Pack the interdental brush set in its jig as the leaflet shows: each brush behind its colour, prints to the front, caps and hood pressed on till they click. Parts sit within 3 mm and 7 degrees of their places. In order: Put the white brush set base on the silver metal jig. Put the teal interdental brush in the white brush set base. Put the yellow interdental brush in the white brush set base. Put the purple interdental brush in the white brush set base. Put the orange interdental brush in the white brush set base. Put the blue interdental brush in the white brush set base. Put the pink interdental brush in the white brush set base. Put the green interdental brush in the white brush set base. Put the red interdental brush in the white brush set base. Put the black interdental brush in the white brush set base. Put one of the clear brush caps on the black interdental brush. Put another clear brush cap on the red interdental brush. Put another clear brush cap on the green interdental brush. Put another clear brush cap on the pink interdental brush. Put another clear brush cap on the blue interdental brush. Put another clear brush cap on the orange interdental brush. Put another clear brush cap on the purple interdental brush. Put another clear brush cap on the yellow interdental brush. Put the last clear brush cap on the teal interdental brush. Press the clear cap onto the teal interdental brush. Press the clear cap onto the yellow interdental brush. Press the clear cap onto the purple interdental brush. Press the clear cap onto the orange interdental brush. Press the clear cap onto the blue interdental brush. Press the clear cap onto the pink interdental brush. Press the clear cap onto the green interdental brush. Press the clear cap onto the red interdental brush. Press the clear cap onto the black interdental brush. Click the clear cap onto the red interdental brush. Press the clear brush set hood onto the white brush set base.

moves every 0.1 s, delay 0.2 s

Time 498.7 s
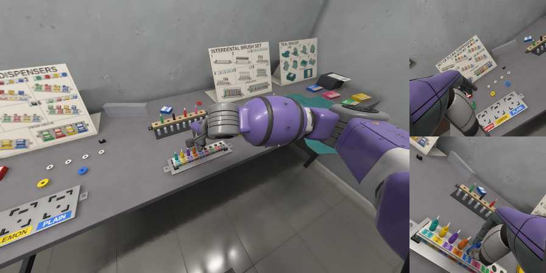C545 R494596334499600505459495591001t516535624i518556626m506546563r490543556e581553308 L388531252500600500542500409096t515512623i521394624m504394625r487393622e385526170 E475545

R500502500
hold
hold
Rt501508498i500493498
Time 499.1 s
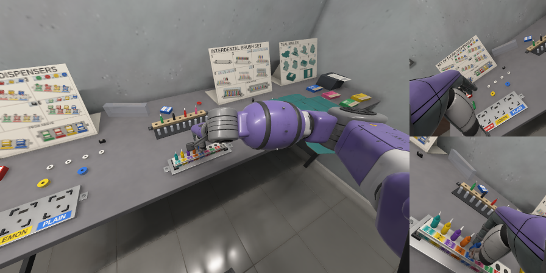C545 R494598334499600505459495591001t516535624i518556626m506546563r490543556e581554307 L388531252500600500542500409096t515512623i521394624m504394625r487393622e385526170 E475545

R500499500t499500500i500499500
R500498500t500499500i500501500
R500496500t500498500i500501500
R500490500t501498500i500502500
R500481501t500498500i500502500e499489504
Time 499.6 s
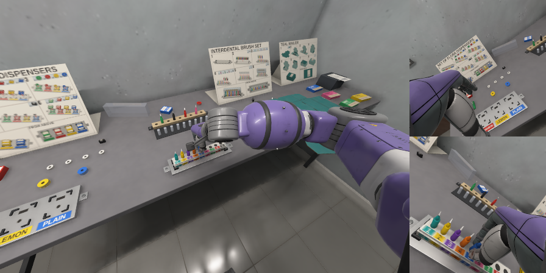C545 R494598334499600505459495591003t516533625i517558626m506546563r490543556e581554308 L388531252500600500542500409096t515512623i521394624m504394625r487393622e385526170 E475545

R499469505t500493500i499509500m500498503r500499504e498484506
R499463511t499495500m500499504r500498506e495482507
R497471528m500499507r500497507
R495483544499499499500t499499500i498502500m500500506r500499505
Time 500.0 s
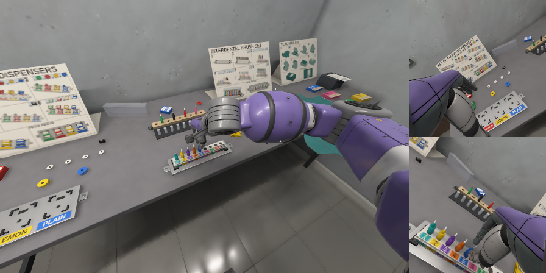C545 R494590334499600505459495591008t516530625i517561626m506545563r490543557e581550309 L388531252500600500542500409096t515512623i521394624m504394625r487393622e385526170 E475545

R494492553i499500499m500501504r500499504
R494497555499500500500m500500502
R494499554m500500502
R494500553499500500500e478496509
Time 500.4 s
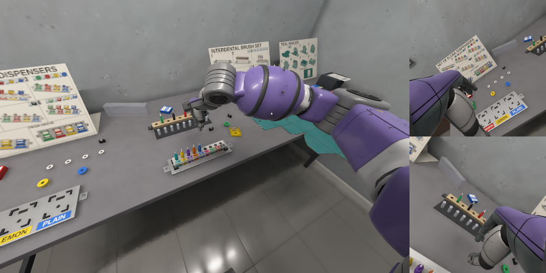C545 R493581351500600504458496591014t515527625i515567626m506544571r490540564e577546312 L388531252500600500542500409096t515512623i521394624m504394625r487393622e385526170 E475545

R494500555499500500500m500500502e473494510
R495501555
R495505555500500500500
R495511553m500500501
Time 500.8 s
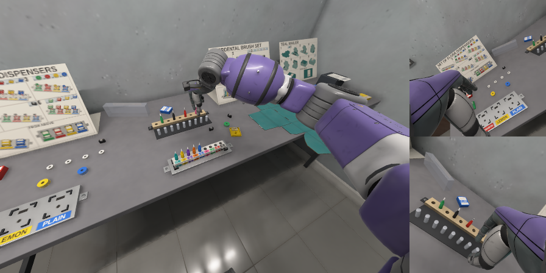C545 R490581373500600501458499591014t515526625i515567625m506544573r490540566e567544316 L388531252500600500542500409096t515512623i521394624m504394625r487393622e385526170 E475545

R495522545
R496531536501500500500
R498535523
R499533510
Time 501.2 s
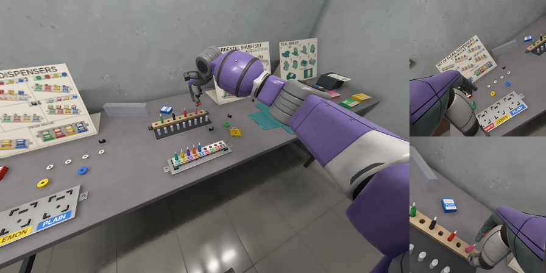C545 R489586395500600500458500591014t515526625i515567625m507544574r490540566e551544319 L388531252500600500542500409096t515512623i521394624m504394625r487393622e385526170 E475545

R500525503
R500517501
R500509500
hold
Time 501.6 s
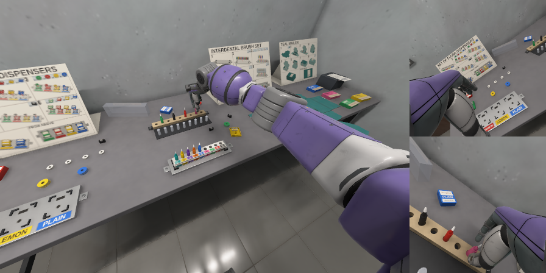C545 R488598401500600500458500591014t515526625i515567625m507544574r490540566e542548319 L388531252500600500542500409096t515512623i521394624m504394625r487393622e385526170 E475545

hold
Rt500504500i500498500
Rt500506500i500496500
R500501500
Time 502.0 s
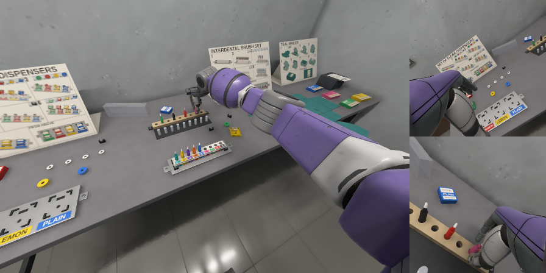C545 R488601401500600500458499591014t515527625i515567625m507544574r490540566e542549318 L388531252500600500542500409096t515512623i521394624m504394625r487393622e385526170 E475545

Rt500505500i500496500
Rt500505500i500496500
Rt500505500i500496500
Rt500505500i500496500
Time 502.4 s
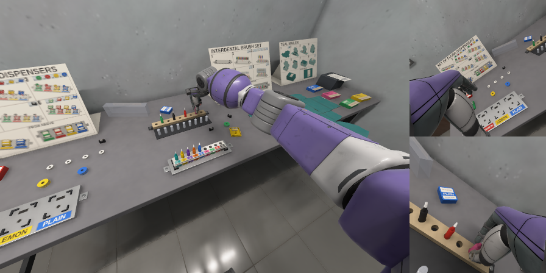C545 R488601401500600501458499591005t515533625i516563625m507544574r490540566e542549318 L388531252500600500542500409096t515512623i521394624m504394625r487393622e385526170 E475545

Rt500501500i501495500
Rt500505498i501496499
Rt500510496i501492497m500500497r500501498
R500499500t501515495i501489496r500500497
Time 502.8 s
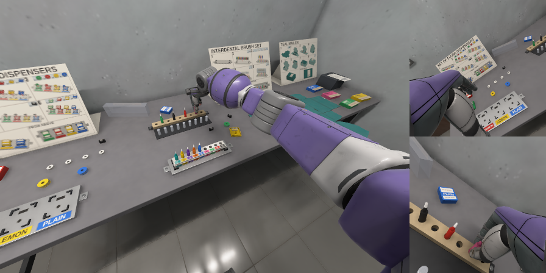C545 R488601401500600501458499591002t515535625i516560626m507544574r490540566e542549318 L388531252500600500542500409096t515512623i521394624m504394625r487393622e385526170 E475545

R500494500i502489496m500500497r500500497
R501486500i502488496m500500497r500500497
R501475497i502487495m500500497r500500497
R501467492t502513495m500500497r500500497e516485503
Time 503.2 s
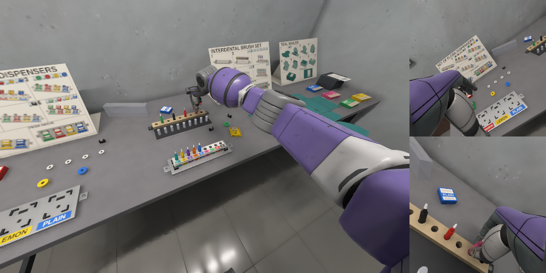C545 R488599401500600500458500591000t515538624i516559625m507544571r490540563e542549318 L388531252500600500542500409096t515512623i521394624m504394625r487393622e385526170 E475545

R504467478m500500497r500500497
R507473463t502514495m500500497r500501497
R510483452500500500500m500500497
R510491448501500501500m500500497r500501498
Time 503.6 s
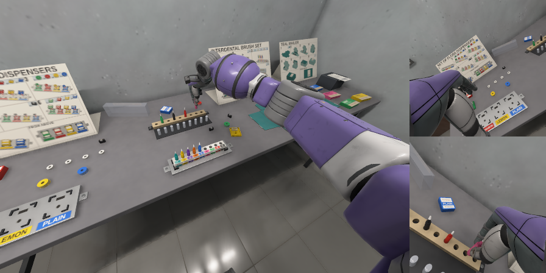C545 R489586395500600501458499591000t515537624i516559625m507544567r490540559e550544319 L388531252500600500542500409096t515512623i521394624m504394625r487393622e386526170 E475545

R510498448
R509500447500501501500m500501498r500501499e534500489
R509501447
R510501446500500500500
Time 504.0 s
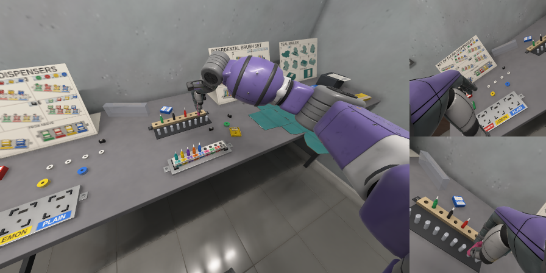C545 R493583373499600503459496591000t515537624i516559625m507544564r490542556e569546315 L388531252500600500542500409096t515512623i521394624m504394625r487393622e385526170 E475545

R510502447500500500500
R509505448500500500500
R508511452
R507516459e513503492
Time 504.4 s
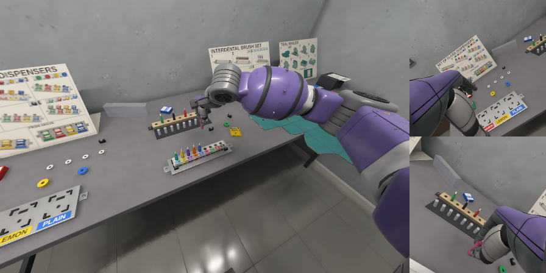C545 R497583350498600505459494591000t515537624i516559625m507545563r490542556e580546310 L388531252500600500542500409096t515512623i521394624m504394625r487393622e385526170 E475545

R505519474499500500500
R502517490
R500511498
hold
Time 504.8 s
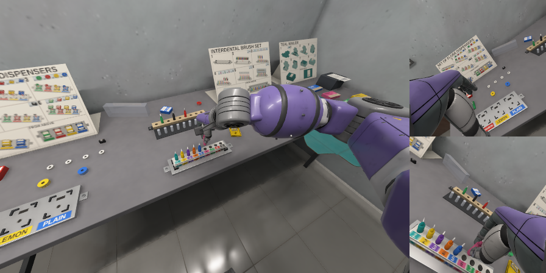C545 R499590336498600505459494591000t515537624i516559625m507545563r490542556e586548307 L388531252500600500542500409096t515512623i521394624m504394625r487393622e385526170 E475545

hold
hold
R501503499502500502500
R502505498503500504500
R502506498
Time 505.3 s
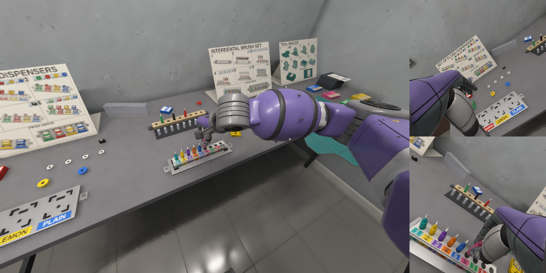C545 R499592336498600505459495591000t515537624i516559625m507545563r490542556e586549306 L388531252500600500542500409096t515512623i521394624m504394625r487393622e385526170 E475545

R501506499501500502500
R500508500
R500509500
R500510500
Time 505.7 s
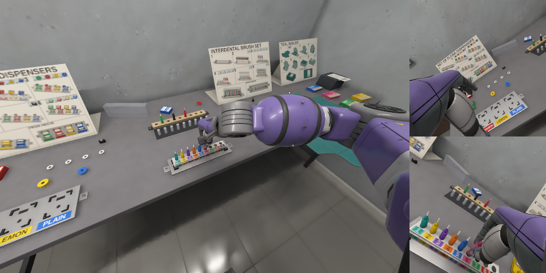C545 R499594335494599508460490591000t515537624i516559625m507545563r490542556e588550304 L388531252500600500542500409096t515512623i521394624m504394625r487393622e385526170 E475545

R500510500
R500507500
Rt503514495r499501500
hold
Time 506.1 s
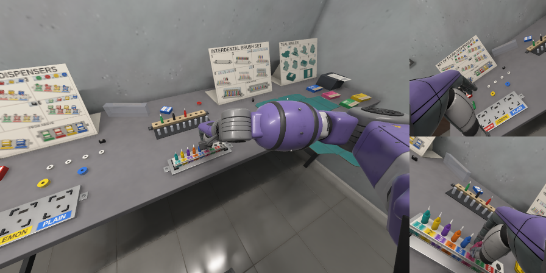C545 R499598335493599508460490591000t515537624i516559625m507545563r490542556e589552303 L388531252500600500542500409096t515512623i521394624m504394625r487393622e385526170 E475545

hold
R500499500t501507498i501494498
R500498500t499500500i500500501r501499500
R500498500t500499500i500501500
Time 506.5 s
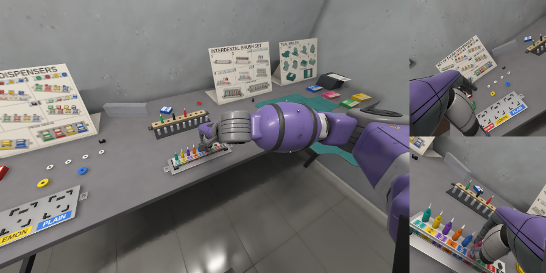C545 R499599335493599508460490591000t516537624i516559625m507545563r489543556e589552303 L388531252500600500542500409096t515512623i521394624m504394625r487393622e385526170 E475545

R500497500t500498500i500501500
R500489500t500498500i500502499
R499480501t500498500i500503500
R496469504t500492500i499507500m500498503r500499504
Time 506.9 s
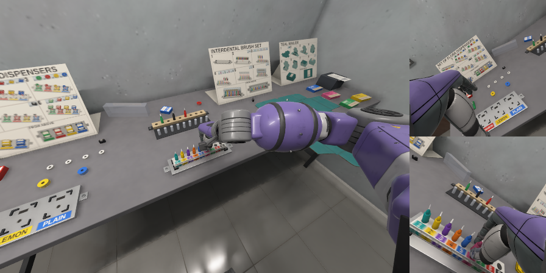C545 R499598335493599508460490591003t515535624i516561625m507545563r490542556e589552303 L388531252500600500542500409096t515512623i521394624m504394625r487393622e385526170 E475545

R490463509i499505500m500499503r500499505e488486512
R477471520499500499500t500494500m500499507r500498506e473490519
R465484530r500499506
R459493536498499498500
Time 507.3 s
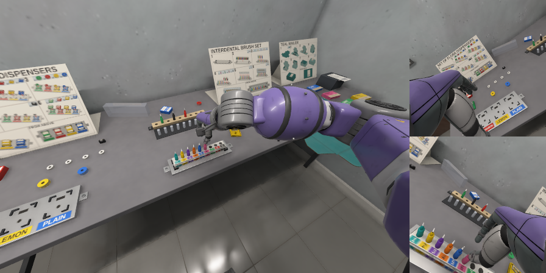C545 R497586337493599508460490591011t515529624i515567625m507544565r490541559e586548306 L388531252500600500542500409096t515512623i521394624m504394625r487393622e385526170 E475545

R458497537m499500502r500500503
R457499537499500499500m499500502
R458500537499500498500e450496512
R459501537499500498500m500500502e449493509
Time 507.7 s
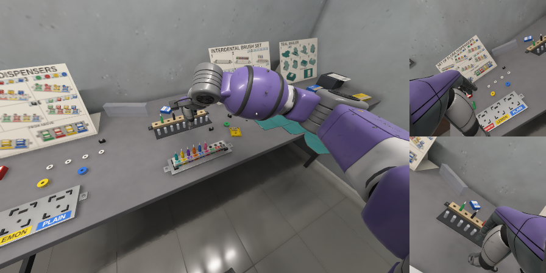C545 R482581351496600505459494591014t515527624i515567625m507544571r490540565e568548315 L388531252500600500542500409096t515512623i521394624m504394625r487393622e385526170 E475545

R459501537499500499500m500500502e447493505
R459505537499500499500m500500502e446494500
R459510536499500499500
R464522532
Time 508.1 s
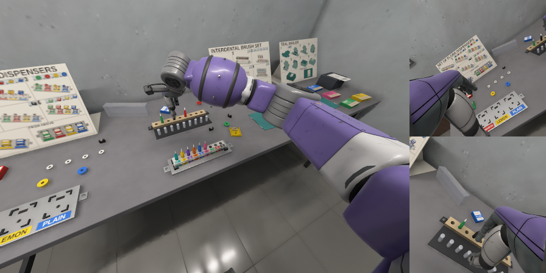C545 R464581367499600501459498591014t515527624i515568625m506543573r490540566e546545319 L388531252500600500542500409096t515512623i521394624m504394625r487393622e385526170 E475545

R471532526501500500500
R483536517
R493532507
R499527503
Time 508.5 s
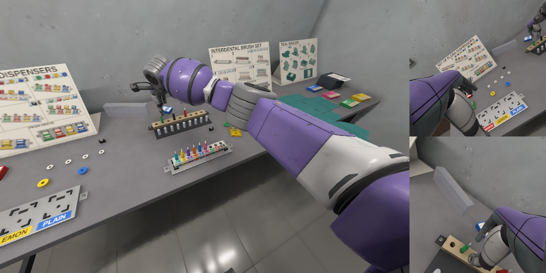C545 R449589381500600499458501591014t515527624i515568625m506543574r490540566e521544316 L388531252500600500542500409096t515512623i521394624m504394625r487393622e385526170 E475545

R500519501
R500510501
hold
hold
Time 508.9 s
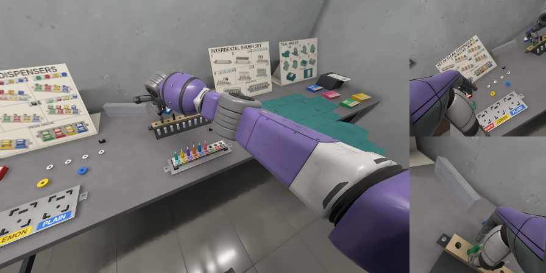C545 R447600383500600500458500591014t515527624i515568625m506543574r490540566e516548313 L388531252500600500542500409096t515512623i521394624m504394625r487393622e385526170 E475545

hold
Rt500505500i500496500
R501500500
Rt500505500i500496500
Rt500505500i500495500
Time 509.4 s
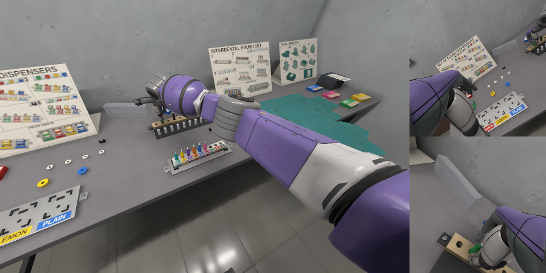C545 R447601383500600500458500591013t515527624i515567625m506543574r490540566e516549313 L388531252500600500542500409096t515512623i521394624m504394625r487393622e385526170 E475545

Rt500504500
Rt500505500i501495500
Rt500505500i501495500
Rt500501500i500497500
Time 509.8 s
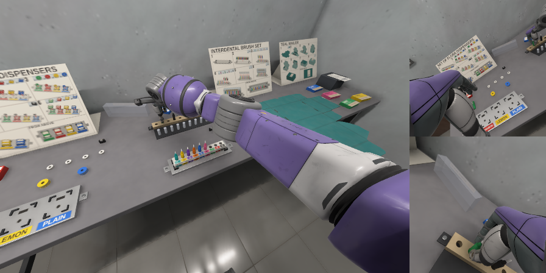C545 R447601383500600500458500591004t515534625i515561625m506543574r490540566e516549313 L388531252500600500542500409096t515512623i521394624m504394625r487393622e385526170 E475545

Rt500505498i500495498
Rt501511496i501490496m500500497r500500497
Rt501515494i502487495
Rm500500497r500500497
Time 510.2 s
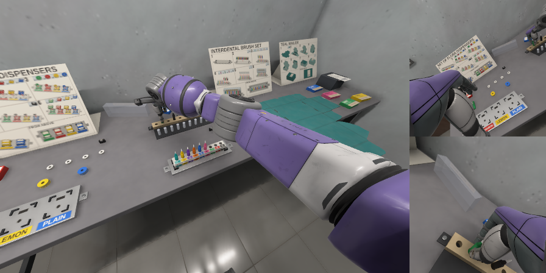C545 R447601383500600500458500591001t515535625i516559626m506543574r490540566e516549313 L388531252500600500542500409096t515512623i521394624m504394625r487393622e385526170 E475545

R500496500i502487495m500500497r500500497
R500489500m500500497r500500497
R502478498t502514496m500500497r500500497
R506467495
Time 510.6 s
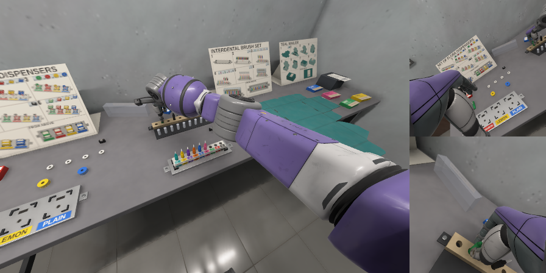C545 R447600383500600500458500591000t515537624i516558625m506544570r490540562e517549313 L388531252500600500542500409096t515512623i521394624m504394625r487393622e385526170 E475545

R515465489m500500497r500501497e530488512
R527471480e547493513
R538482472e556500511
R543490467500500500500m500500497r500501499
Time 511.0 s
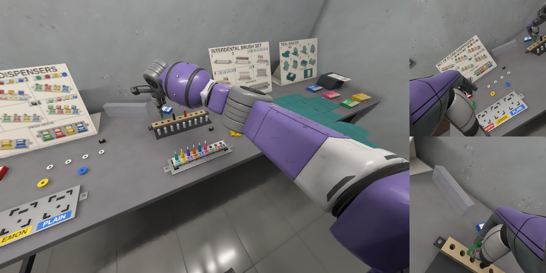C545 R450588380500600501459499591000t515537624i516558625m506544567r490540559e524545317 L388531252500600500542500409096t515512623i521394624m504394625r487393622e386526170 E475545

R546496465500500500500
R547499464501500500500
R545501465m500501499r499501499
R545501466500500501500e551499489
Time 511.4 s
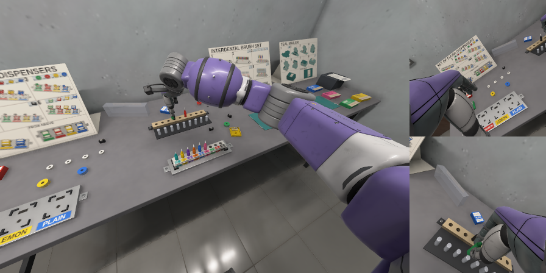C545 R467582367499600503459497591000t515537624i516558625m506544564r490542557e549546319 L388531252500600500542500409096t515512623i521394624m504394625r487393622e385526170 E475545

R546502466500500501500
R545503465500500500500
R543506467
R541512469
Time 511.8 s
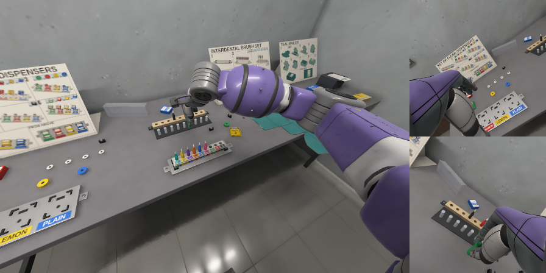C545 R487583352498600505459494591000t515537624i516558625m506545563r489543556e572547314 L388531252500600500542500409096t515512623i521394624m504394625r487393622e385526170 E475545

R531517476
R518520486
R506517496
R501510499
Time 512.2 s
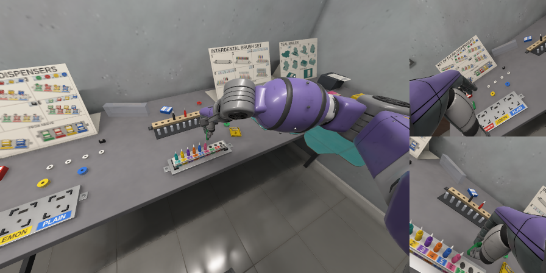C545 R503587339498600505459494591000t515537624i516558625m506545563r489543556e589546305 L388531252500600500542500409096t515512623i521394624m504394625r487393622e385526170 E475545

R500503500
Rt503514495i502488496
hold
R500501500
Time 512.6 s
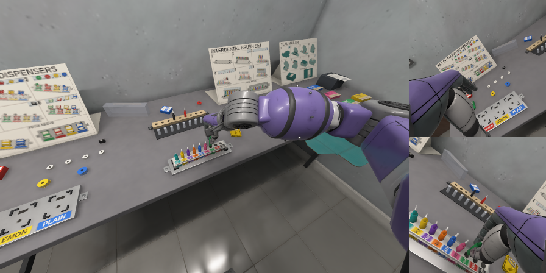C545 R505592338498600505459495591000t515537624i516558625m506545563r489543556e591548303 L388531252500600500542500409096t515512623i521394624m504394625r487393622e385526170 E475545

R501503499500500501500
R502505499500500502500
R501506499
R500507500
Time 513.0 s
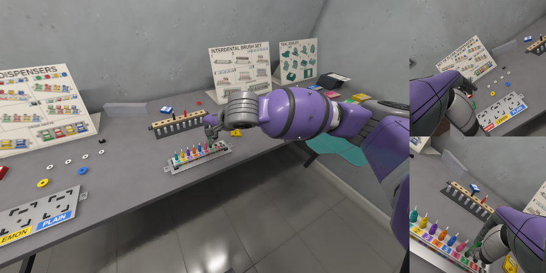C545 R505592338497600505459495591000t516537624i516559625m506545563r489543556e592548303 L388531252500600500542500409096t515512623i521394624m504394625r487393622e385526170 E475545

R500508500
R500509500
R500510500e500500500
R500509500
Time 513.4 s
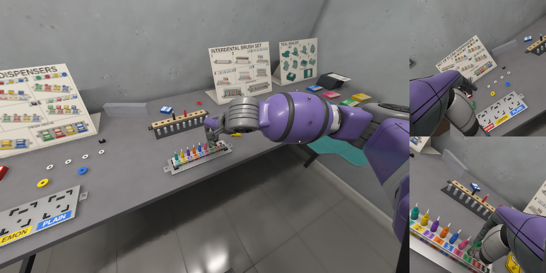C545 R505595338496600505459494591000t516537624i516559625m506545563r489543556e592549302 L388531252500600500542500409096t515512623i521394624m504394625r487393622e385526170 E475545

hold
hold
hold
Rt501508498i501493498
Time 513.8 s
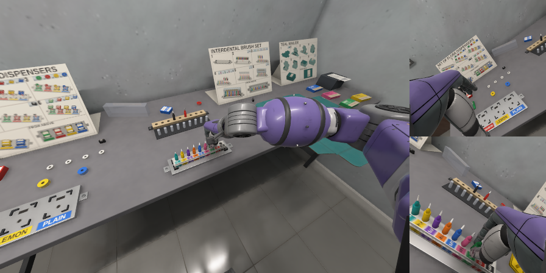C545 R505598338496600505459494591000t516537624i516559625m506545563r489543556e592549302 L388531252500600500542500409096t515512623i521394624m504394625r487393622e385526170 E475545

R500499500t500501500i500499500
R500498500t500499500i500501500
R500496500t500499500i500501500
R500490500t500498499i500502499
R500482501t500498500i499502500
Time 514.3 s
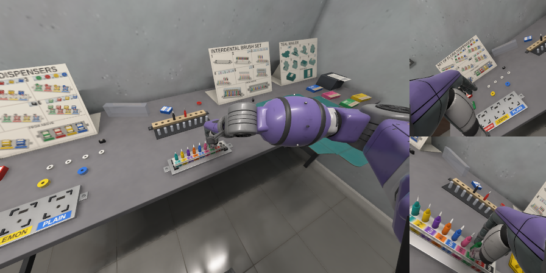C545 R505598338496600505459494591002t515535625i516560626m506545563r489543556e592549302 L388531252500600500542500409096t515512623i521394624m504394625r487393622e385526170 E475545

R498471503t500492500i499508500m500500502r500499503
R495464508i499506500m500500504r500499505
R487470523t500494500i500504500m500499504r500499505
R479482538m500499507r501499506
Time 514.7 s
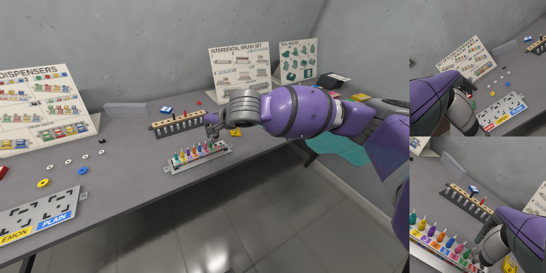C545 R504588339496600505459494591010t515530624i515565625m507545564r489542557e592547303 L388531252500600500542500409096t515512623i521394624m504394625r487393622e385526170 E475545

R475492546499500499500m500500505r501499505e467500520
R474496547499500499500m500501504e465499519
R475498546499500499500m500500502r500500502e463500517
R474501546m500500502e462500515
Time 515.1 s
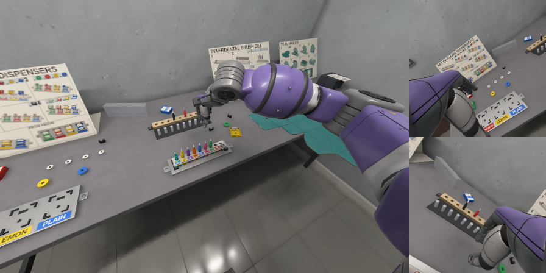C545 R496581355497600503459496591014t515527624i515568625m507544571r490541564e582545309 L388531252500600500542500409096t515512623i521394624m504394625r487393622e385526170 E475545

R474501548500500499500
R474502548500500499500m500500502
R475506547500500499500
R475512545
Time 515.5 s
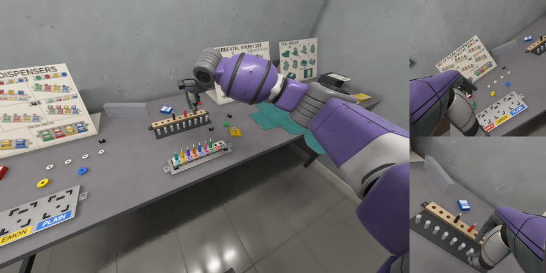C545 R485581374499600501459499591015t515526624i515568625m507544573r490541566e565545317 L388531252500600500542500409096t515512623i521394624m504394625r487393622e385526170 E475545

R479523539
R484532530501500500500
R491535518
R497530507
